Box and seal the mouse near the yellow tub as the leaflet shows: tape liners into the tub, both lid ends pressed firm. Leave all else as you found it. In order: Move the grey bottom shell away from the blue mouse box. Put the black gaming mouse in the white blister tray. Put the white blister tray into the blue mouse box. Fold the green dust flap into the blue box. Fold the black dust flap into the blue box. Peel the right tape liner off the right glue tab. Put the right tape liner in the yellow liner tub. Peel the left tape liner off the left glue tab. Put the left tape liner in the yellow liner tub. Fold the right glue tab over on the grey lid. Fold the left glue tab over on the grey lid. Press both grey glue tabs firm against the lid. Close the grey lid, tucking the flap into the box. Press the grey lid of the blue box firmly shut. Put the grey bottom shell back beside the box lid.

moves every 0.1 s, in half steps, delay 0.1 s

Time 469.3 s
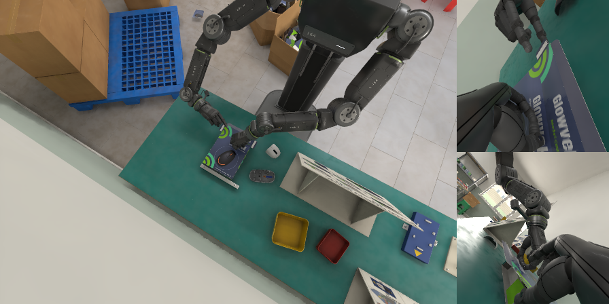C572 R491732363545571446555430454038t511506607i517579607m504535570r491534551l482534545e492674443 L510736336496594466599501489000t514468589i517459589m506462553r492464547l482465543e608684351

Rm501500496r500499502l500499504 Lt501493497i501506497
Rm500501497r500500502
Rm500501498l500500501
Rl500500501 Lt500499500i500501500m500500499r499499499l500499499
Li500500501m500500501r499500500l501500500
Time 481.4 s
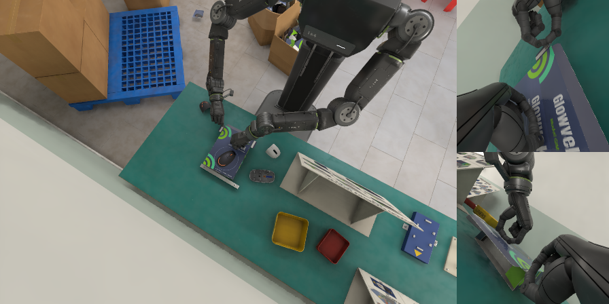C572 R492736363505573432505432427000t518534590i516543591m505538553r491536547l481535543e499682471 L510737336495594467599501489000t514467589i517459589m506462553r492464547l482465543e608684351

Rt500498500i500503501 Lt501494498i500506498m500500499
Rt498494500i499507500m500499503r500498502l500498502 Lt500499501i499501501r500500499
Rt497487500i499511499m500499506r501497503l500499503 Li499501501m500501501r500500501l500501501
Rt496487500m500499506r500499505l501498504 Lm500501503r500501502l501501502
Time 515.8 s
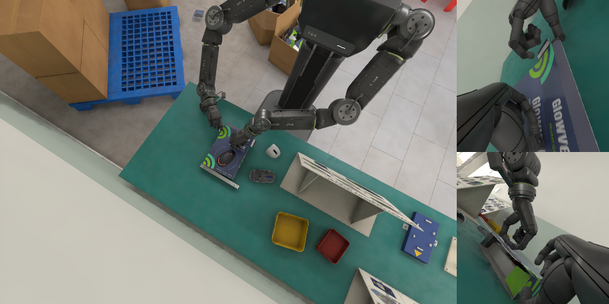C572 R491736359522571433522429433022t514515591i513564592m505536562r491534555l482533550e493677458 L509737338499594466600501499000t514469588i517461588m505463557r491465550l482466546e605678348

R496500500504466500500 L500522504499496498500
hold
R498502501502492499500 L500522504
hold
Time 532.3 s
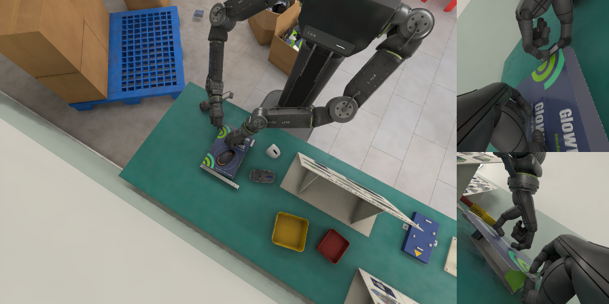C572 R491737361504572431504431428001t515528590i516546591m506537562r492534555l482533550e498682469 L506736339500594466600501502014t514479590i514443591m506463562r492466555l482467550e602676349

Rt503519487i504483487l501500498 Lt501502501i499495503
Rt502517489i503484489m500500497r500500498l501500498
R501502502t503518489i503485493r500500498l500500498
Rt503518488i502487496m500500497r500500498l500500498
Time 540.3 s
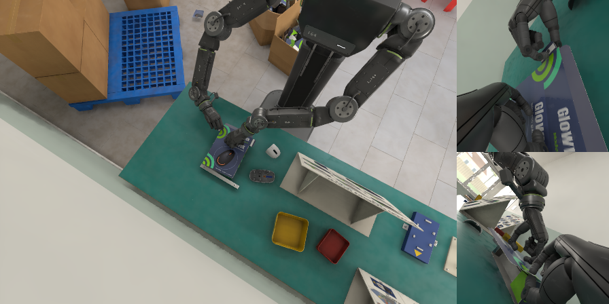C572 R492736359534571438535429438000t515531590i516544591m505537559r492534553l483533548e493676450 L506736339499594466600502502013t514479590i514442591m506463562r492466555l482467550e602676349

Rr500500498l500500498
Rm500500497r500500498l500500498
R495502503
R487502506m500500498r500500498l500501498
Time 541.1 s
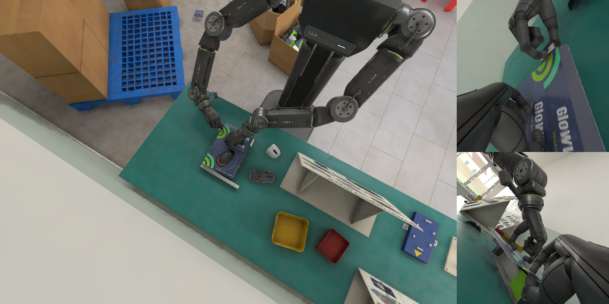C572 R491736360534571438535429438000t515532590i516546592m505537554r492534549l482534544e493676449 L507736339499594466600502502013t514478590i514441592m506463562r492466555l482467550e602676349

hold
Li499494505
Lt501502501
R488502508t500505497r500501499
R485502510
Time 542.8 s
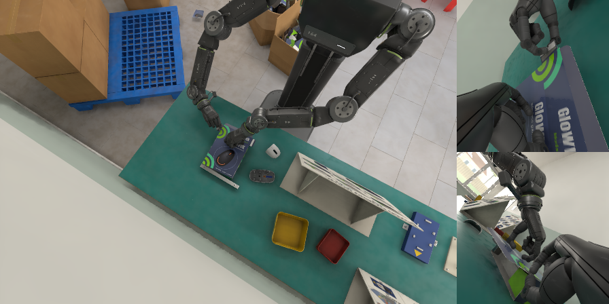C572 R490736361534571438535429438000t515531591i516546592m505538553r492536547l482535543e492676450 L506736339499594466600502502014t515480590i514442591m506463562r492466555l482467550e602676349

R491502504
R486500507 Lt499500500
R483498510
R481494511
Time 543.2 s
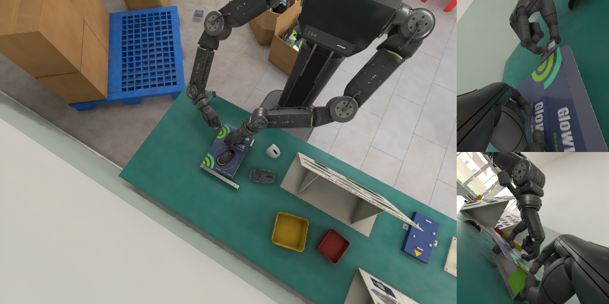C572 R488736361534571438535430438000t515533590i516542590m505538553r492536547l482535543e492676450 L506736339499594466600502502014t514480590i514442591m506463562r492466555l482467550e602676349

R484486508t501507497i501493497r499501500
R486480507t501507497 Li499492505
R489468505t501508496i501493496
R495460503i501493495
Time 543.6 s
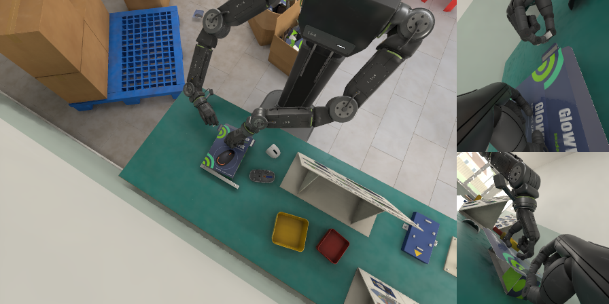C572 R485733363534571438535430438000t514533590i517541591m505538553r491536547l482535543e491674452 L506736339499594466600502502014t514480590i514443591m506463562r492466555l482467550e602676349

R498466501t501509496 Li499492505
hold
hold
Lt500500501i499492505
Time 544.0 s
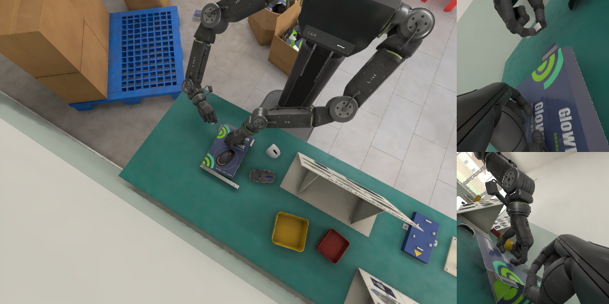C572 R485729363534571438535430438000t514533590i516541591m505538553r491536547l482535543e490671454 L506736339499594466600502502014t514479590i514442591m506463562r492466555l482467550e602676349

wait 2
L513496498t501499500i500500501
L518476500t501496499i501504499m500500498r500500499l500500499
L524454500t501493498i502509497m500500497r500500497l500500498
L529438501499500503500t500492498i501509497l501500498
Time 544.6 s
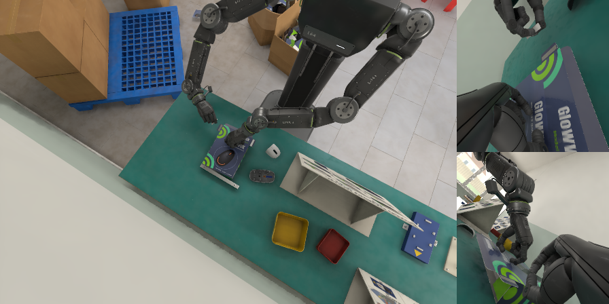C572 R485729363534571438534430438000t514533590i516541591m505538553r491536547l482535543e490671454 L507736339500594466600501502012t514478590i514442592m506463562r492466555l482467550e603676348

L539444503505500515500t500503501i499497501m500500502r500500502l500500501
L533466504506500517500r500500502
hold
Lr500500501
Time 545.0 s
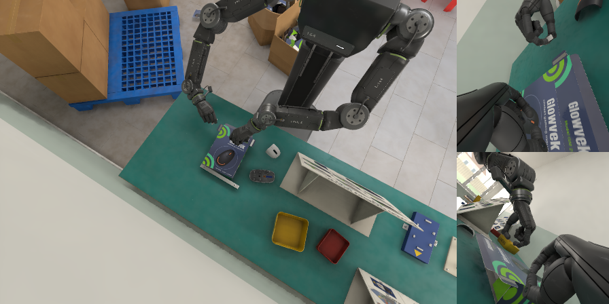C572 R485729363534571438535430438000t514533590i516541591m505538553r491536547l482535543e489671455 L512727339495594467600506502009t515476590i515445591m506463562r492466555l482467550e611675342

hold
hold
L504498500
R504498500
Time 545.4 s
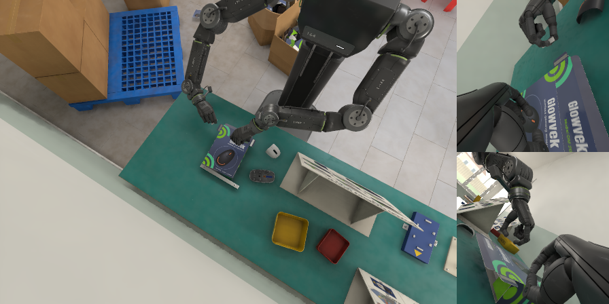C572 R485729363534571438535430438000t514533590i516541591m505538553r491536547l482535543e489671455 L513727339493595468600508502012t515478590i514443591m506463563r492466556l482467550e613676341

hold
R503498501 L512500501503500510500
L528500502507500523500
R509496491506502508500 L543500502513502536500
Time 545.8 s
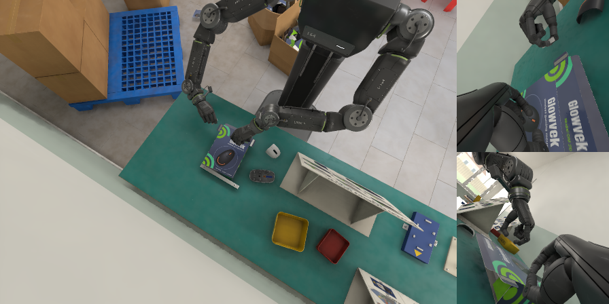C572 R485729363534571438535430438000t514533590i516541591m505538553r491536547l482535543e489671455 L513727339491595469599511503012t515478590i514443591m506463563r492466556l482467550e616677340

R521494479517502521500 L549500501514502542500
R531494467524504531500 L551500500514502544500
R534494464526506536500 L552502502514502544500
R533494462527506538500 L550502503514502544500
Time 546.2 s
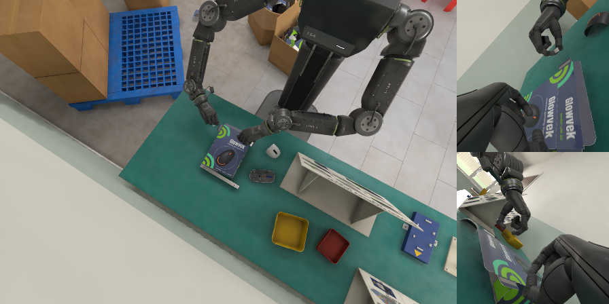C572 R488729360525580445541440432000t514533590i516541591m505538553r491536547l482535543e487666455 L520727339469592476594533503013t515478590i514443591m506463563r492466556l482467550e632686340

R533494462527506538500 L550502503514502544500
R535494461527506538500 L550504503514502544500
R536494460529506537500 L549506501514502544500
R536494459529506537500 L545518501514502542500
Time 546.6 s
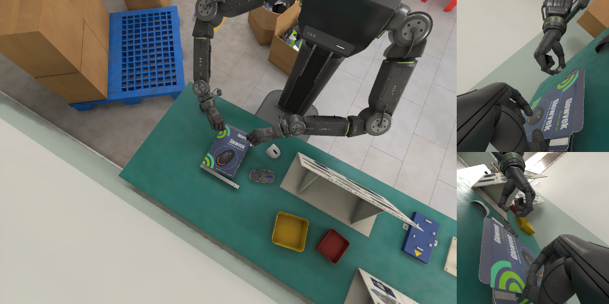C572 R492729354507590456549459423000t514533590i516541591m505538553r491536547l482535543e485660452 L526727340449585483585552506013t515478590i514443591m506463563r492466556l482467550e643692345

R536494459529506537500 L539532503512502539500
R534496459527506538500 L527548505509500529500
R531500463527506538500 L512556507
R520510473524504533500 L503546505
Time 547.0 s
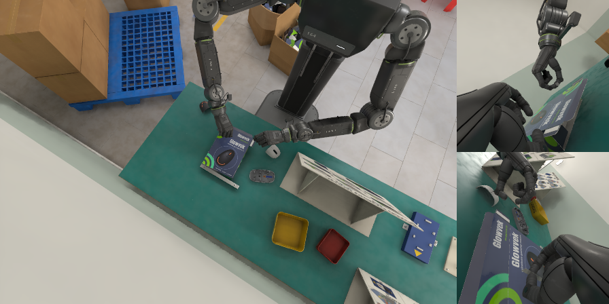C572 R497729347487595471552482417000t514533590i516541591m505538553r491536547l482535543e484644436 L532731340432573490572569509013t515478590i514443591m506463563r492466556l482467550e651701356

R509522482518504524500 L498528505
R505532493
R504538498
R503538501
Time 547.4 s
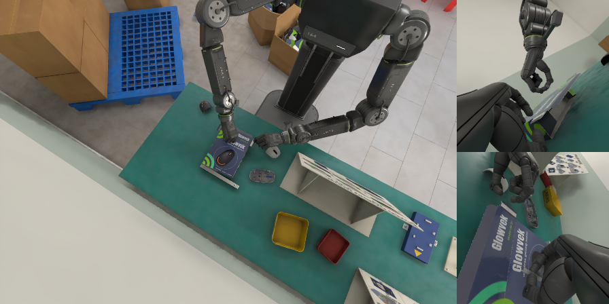C572 R499733344471594482551499414000t514533590i516541591m505538553r491536547l482535543e490634417 L532737341430571490570571510013t515478590i514443591m506463563r492466556l482467550e650704360

R504538503
R503528501
R504520503
hold
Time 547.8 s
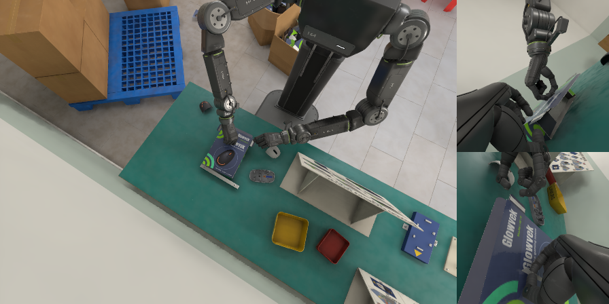C572 R499737343471594482551499414000t514533590i516541590m505538553r491536547l482535543e491637417 L532737341430571490570571510013t515478590i514443591m506463563r492466556l482467550e649704360

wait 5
L499498498
hold
hold
L499500498
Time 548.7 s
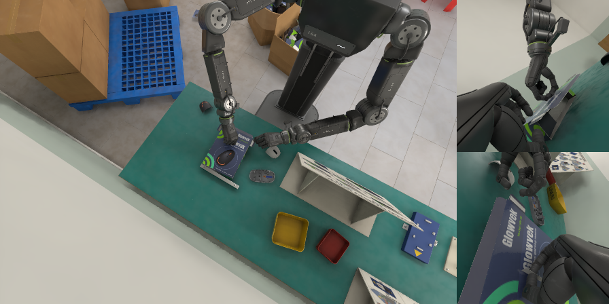C572 R499737343471594482551499414000t514533589i516541590m505538553r491536547l482535543e491638417 L532736341430571490570571510013t515478590i514443591m506463563r492466556l482467550e649704360

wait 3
L491500500
L483500501
L475502503
L473502504
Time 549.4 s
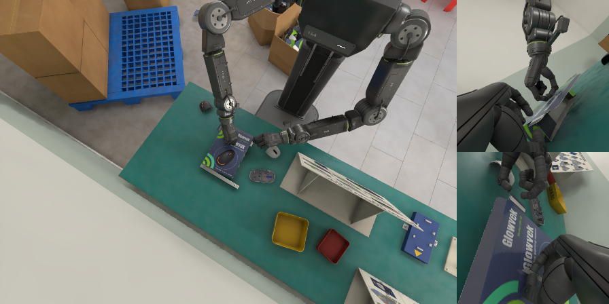C572 R499737343471594482551499414000t514533589i516541590m505538553r491536547l482535543e491638417 L530737341430571490570571510013t515478590i514443591m506463563r492466556l482467550e648704360

L473502504
L473502504
hold
L489500501
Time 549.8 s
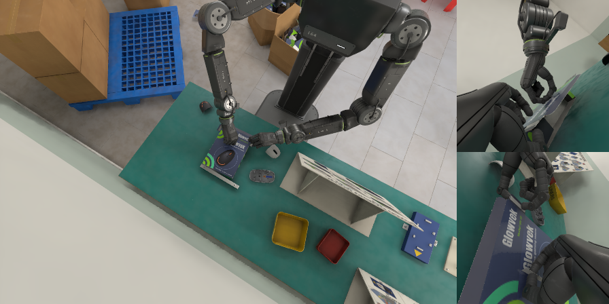C572 R499737343471594482551499414000t514533589i516541590m505538553r491536547l482535543e491638417 L526737342430571490570571510013t515478590i514443591m506463563r492466556l482467550e643704361

hold
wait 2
L501500497t500498500i500502500
L501498497t500495500i501504500
L502498495i501504500
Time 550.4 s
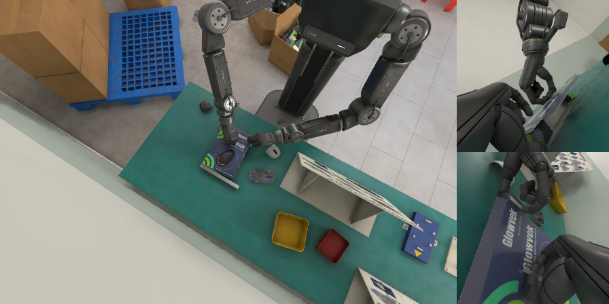C572 R499737343471594482551499414000t514533589i516541590m505538553r491536547l482535543e491638417 L525737342430571490570571510012t515478590i514443591m506463563r492466556l482467550e642704361

Li500504500
L501498497t500498500i500504500
Li500504500
Lt500498500i501504500
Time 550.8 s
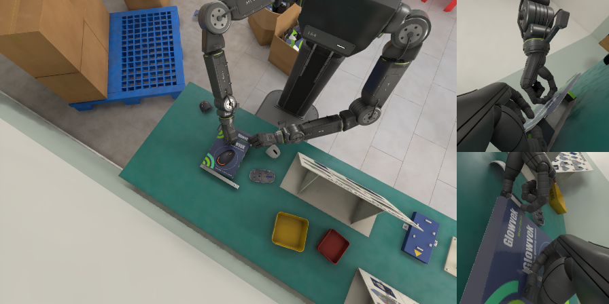C572 R499737343471594482551499414000t514533589i516541590m505538553r491536547l482535543e491638417 L525737341430571490570571510005t515473590i515449591m506463563r492466556l482467550e642704360

Lt500498500i501504500
Lt500497500i501504500
Lt500496500i500504500
Lt500501500i500501500
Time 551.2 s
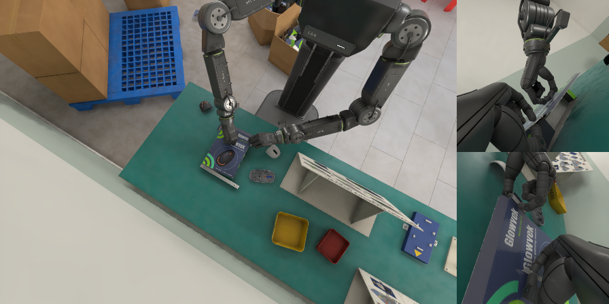C572 R499737343471594482551499414000t514533589i516541590m505538553r491536547l482535543e491638417 L525736341430571490570571510000t515471591i516454592m506463563r492466556l482467550e642704360

Lt500498498i500502498m500500499r500500499
Lt501495497i501505497m500500497r500500497l500500498
Lt501491496i501508496l501500498
Lm500500497r500500497l501500498
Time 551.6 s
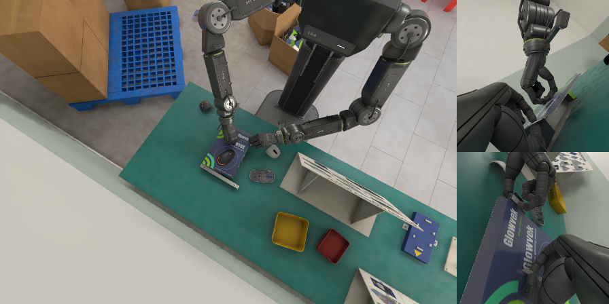C572 R499737343471594482551499414000t514533589i516541590m505538553r491536547l482535543e491638417 L525736341430571490570571510000t515470590i516455591m506463561r492466554l482467550e642704360

Lm500500497l501500498
L502502499r500500498
Lm500500497r500500498l500500498
L505502497r500500498l500500498
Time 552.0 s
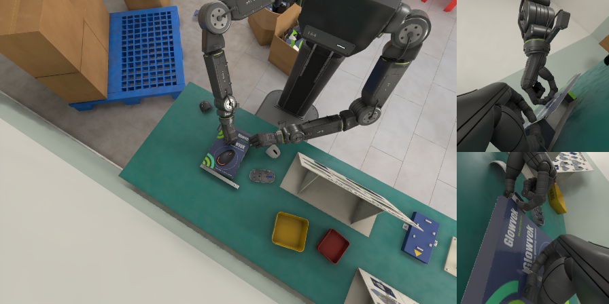C572 R499737343471594482551499414000t514533589i516541590m505538553r491536547l482535543e491638417 L525736341430571490570571510000t515469590i516456591m506463558r492466551l483467547e642703360

L512502492
L515502490m500500498r500499498l500500498
hold
hold
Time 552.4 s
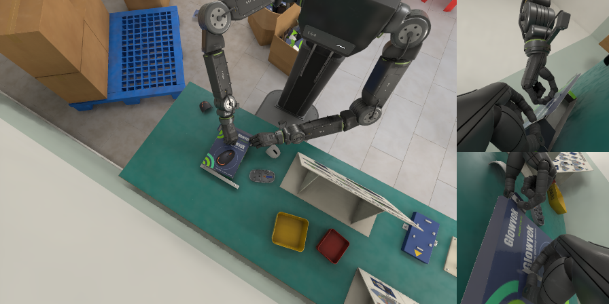C572 R499737343471594482551499414000t514533589i516541590m505538553r491536547l482535543e491638417 L526736341430570490570571510000t515468590i516455592m506463555r492466549l482467545e643703360

Li502509494m500499498r499499499l500499499
hold
hold
L514502491
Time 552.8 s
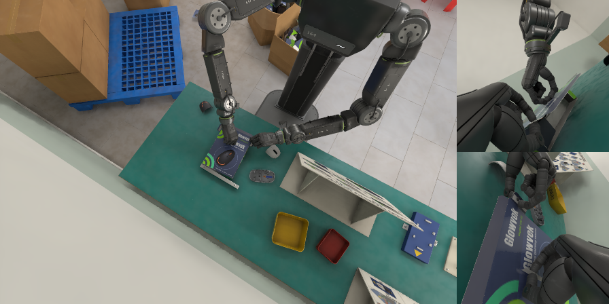C572 R499737343471594481551499414000t514533589i516542590m505538553r491536547l482535543e491638417 L526736341430570490570571510000t515468590i515454592m506462553r492465548l482466543e643703360

L516502492t501495497r500499499l500499500
L516502492
Lt500496497i502511492
Li502511493
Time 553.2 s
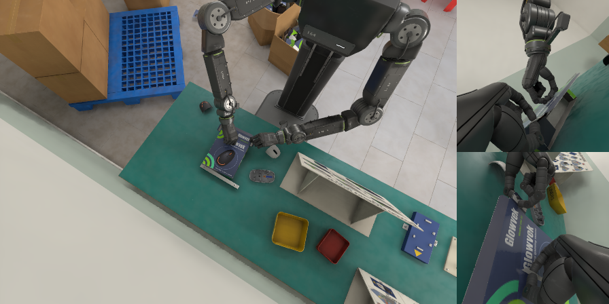C572 R499737343471594481551499414000t514533589i516542590m505538553r491536547l482535543e491638416 L527736341430571490570571510000t515467590i516453593m506462552r491464547l482465543e644703360

hold
Lt500494496
hold
hold
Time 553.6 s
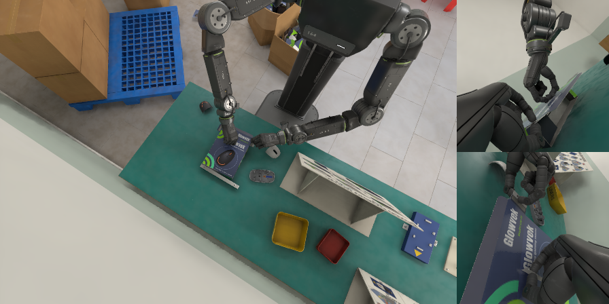C572 R499737343471594482551499414000t514533589i516542590m505538553r491536547l482535543e491638417 L528736340430571490570571510000t515469591i516455591m506462552r491464547l482465543e645703360

hold
hold
Lt500493495i501508497
hold
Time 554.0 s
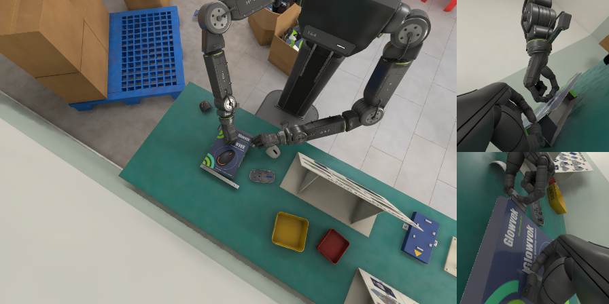C572 R499737343471594482551499414000t514533589i516542590m505538553r491536547l482535543e491638417 L528736340430571490570571510000t515469591i516456590m506462552r491464547l482465543e645703360

L509500496
L513498494
L514496491t502492496
L515492490t503492496i499505498
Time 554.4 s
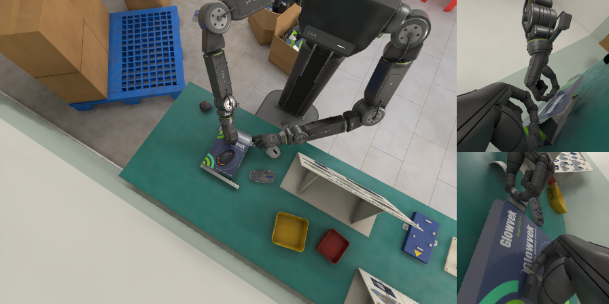C572 R499737343471594482551499414000t514533589i516541590m505538553r491536547l482535543e491638417 L529736340430571490570571510000t514467590i519459589m506462552r491464547l482465543e646703359

L519486489
L517480490t502493496i500507496
L512470492t502492496
L505460496
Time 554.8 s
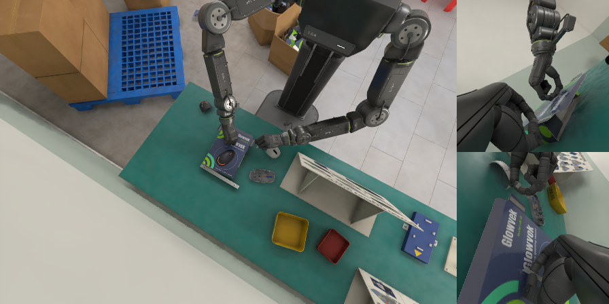C572 R499737343471594482551499414000t514533589i516541590m505538553r491536547l482535543e491638417 L532734338430571490570571510000t514466590i516459591m506462552r491464547l482465543e649702358

L502466499
hold
hold
hold
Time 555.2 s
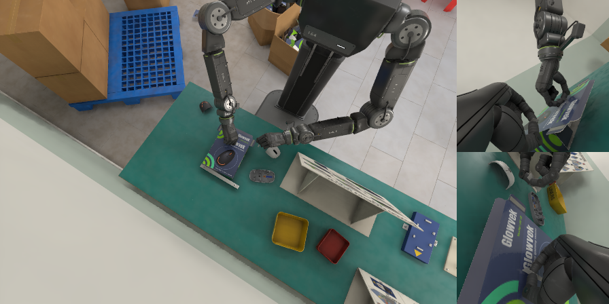C572 R499737343471594482551499414000t514533589i516541590m505538553r491536547l482535543e491638417 L532729338430571490570571510000t513466590i516459591m506462552r491464547l482465543e651700355

hold
R502504504 L503462505
R502492504 L507424510
R502480504 L511392513
R504468503 L514384515
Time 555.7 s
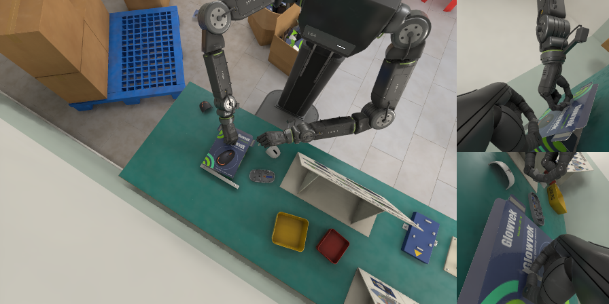C572 R499736344471594482551500414000t514534590i516542590m505538553r491536547l482535543e491636417 L533722339430571490570571510000t513466590i516459591m506462552r491464547l482465543e654698352

R505456502 L523384511499500498500e526452448
R506454504497502499500e496470511 L535388503497498495500e529444444
R509454505494508496500e488480526 L551398487496494491500e539434442
R512456507488514493500e481490540 L562408472495490489500
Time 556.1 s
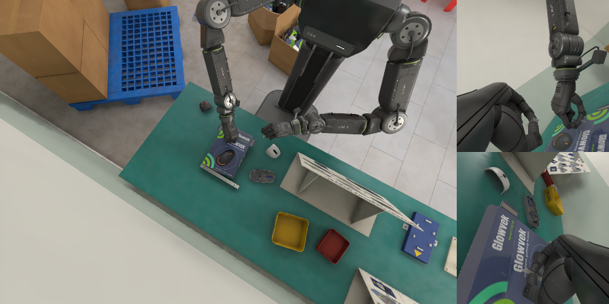C572 R500730344471594482551499414000t514534590i516542591m505538553r491536547l482535543e490631419 L537703340432572489571569510000t513466590i516459591m506462552r491464547l482465543e659689343

R518460509483518488500e480500545 L574422460493488486500
R521466512481520487500e477516553 L580432453494488483500
R523472511478520486500e475536559 L584438449493488481500
R521476512478522486500e475546563 L585440446493486481500
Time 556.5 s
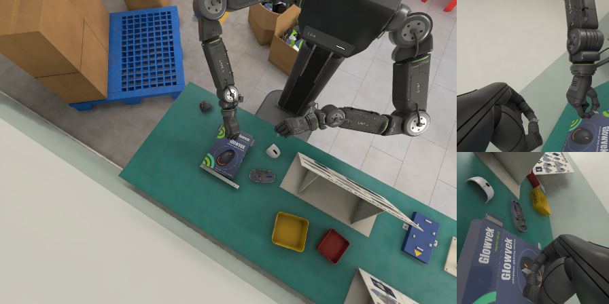C572 R503723345475594476541488410000t514534590i516542591m505538553r491536547l482535543e486632427 L549690333439577482576564513000t513466590i516459591m506462552r491464547l482465543e669677336

R519476511478522486500e479550563 L587442445492486479500
R519478513480522485500e486556558 L587444445492486479500
R521476512480520485500e489548552 L586442443492486479500
R521476512478520486500 L586442443493486481500
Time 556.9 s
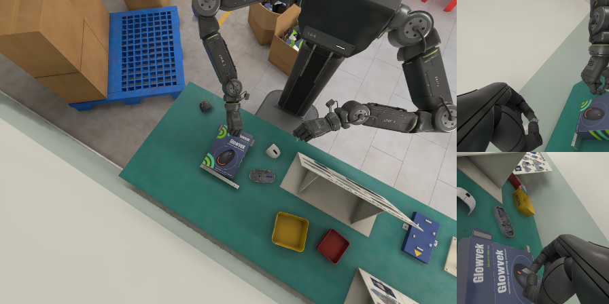C572 R506720346478592469530476408000t514534590i516542591m505538553r491536547l482535543e484638435 L562681325448582475581556516000t513466590i516459591m506462552r491464547l482465543e678666333

R521478512478522486500 L586442443492486479500
R521478512478522486500 L585442446492486479500
R520478510478522486500 L585440446491486480500
R519480511481520487500 L580444449491486482500
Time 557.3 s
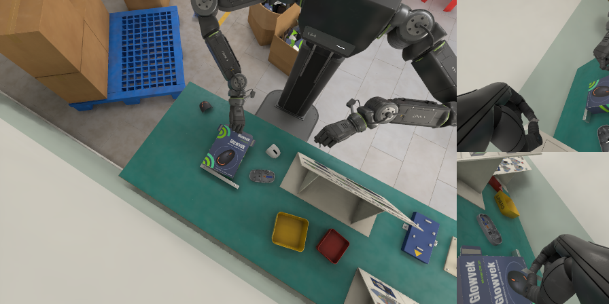C572 R510715348481589459514461409000t514534590i516542591m505538553r491536547l482535543e482646443 L578671314462586466586546521000t513466590i516459591m506462552r491464547l482465543e691649335

R515484508485514492500 L558460463494490487500
hold
hold
R500500500499500498500
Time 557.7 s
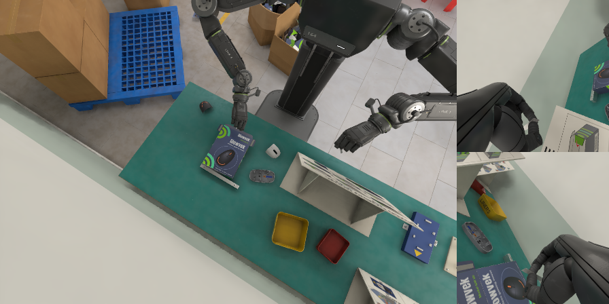C572 R512713349482587454505454411000t514534590i516542591m505538553r491536547l482535543e483649445 L587665308469587462588541524000t513466590i516459591m506462552r491464547l482465543e695645338

hold
L502498504
L502498504
hold
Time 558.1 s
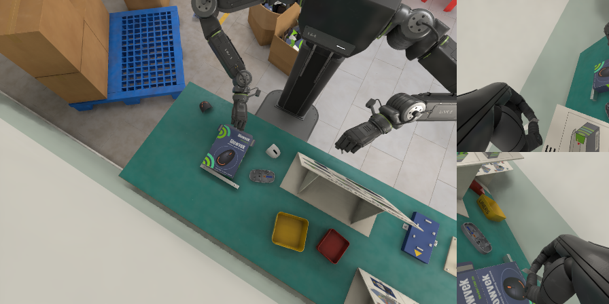C572 R512713348483587454505454411000t514534590i516542591m505538553r491536547l482535543e483649445 L588665308470587462588541525000t513466590i516459591m506462552r491464547l482465543e695644338

R502498504
R503498505 L500498504
hold
hold
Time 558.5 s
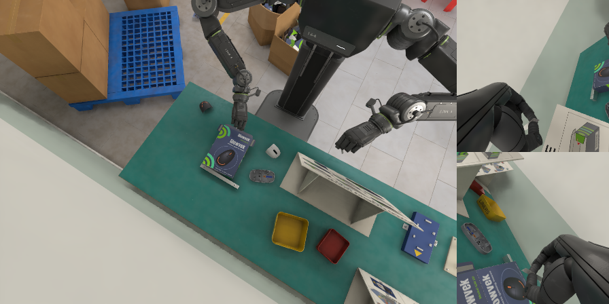C572 R512713349483587454505454411000t514534590i516542591m505538553r491536547l482535543e483649445 L588665308470587462588541525000t513466590i516459591m506462552r491464547l482465543e695644338

L502500504
hold
R501500502
hold
B503501504
